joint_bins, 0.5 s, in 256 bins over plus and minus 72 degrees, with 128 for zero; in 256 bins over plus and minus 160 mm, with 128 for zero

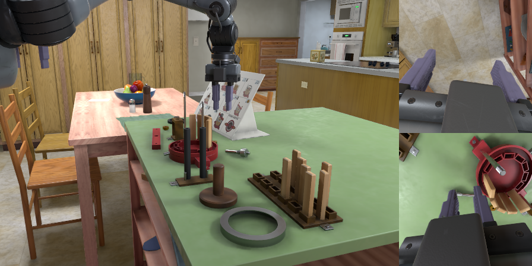R joints 112 1 107 98 70 21 -3, 395 -561 183, -3 0 -100, 12 99 0, 27. L joints 156 7 -138 120 -29 42 -162, 387 63 298, 0 0 -100, 0 -100 0, 94. Torso joints 563. Base. Camera -613 -698 380, 94 19 -27, 20 -98 0

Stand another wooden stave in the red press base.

128 154 121 119 126 132 80 74 128 128 128 128 128 128 128 255 128 128 128 128
